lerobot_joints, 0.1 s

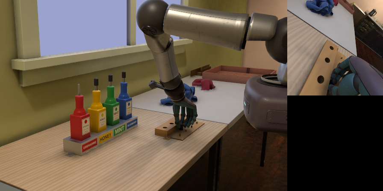R joints 2 82 -51 93 41 21 58, 381 -397 29, 0 0 -100, -39 -92 0, 15, tips 15 30 124, 21 59 126, 4 60 126, -13 58 122, -28 62 109. Torso joints 770. Base. Camera 190 869 458, 26 -94 -24, -96 -27 1
{"j1.pos": 2.3, "j2.pos": 81.6, "j3.pos": -51.0, "j4.pos": 92.9, "j5.pos": 40.7, "j6.pos": 21.4, "j7.pos": 58.2, "grip.pos": 15, "thumb_x.pos": 15.1, "thumb_y.pos": 29.9, "thumb_z.pos": 124.5, "index_x.pos": 21.4, "index_y.pos": 59.1, "index_z.pos": 125.7, "middle_x.pos": 3.8, "middle_y.pos": 60.2, "middle_z.pos": 125.6, "ring_x.pos": -12.8, "ring_y.pos": 57.8, "ring_z.pos": 121.9, "little_x.pos": -27.6, "little_y.pos": 62.3, "little_z.pos": 108.9, "t1.pos": 770.5, "forward.pos": 0.0, "left.pos": 0.0, "turn_left.pos": 0.0}

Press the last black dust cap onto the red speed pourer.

{"j1.pos": 2.0, "j2.pos": 80.4, "j3.pos": -51.5, "j4.pos": 93.7, "j5.pos": 40.3, "j6.pos": 21.8, "j7.pos": 57.8, "grip.pos": 0, "thumb_x.pos": 15.1, "thumb_y.pos": 34.1, "thumb_z.pos": 124.4, "index_x.pos": 21.4, "index_y.pos": 53.1, "index_z.pos": 125.7, "middle_x.pos": 3.8, "middle_y.pos": 54.2, "middle_z.pos": 125.6, "ring_x.pos": -12.8, "ring_y.pos": 51.8, "ring_z.pos": 121.9, "little_x.pos": -27.6, "little_y.pos": 58.3, "little_z.pos": 108.9, "t1.pos": 770.5, "forward.pos": 0.1, "left.pos": 0.0, "turn_left.pos": 0.0}
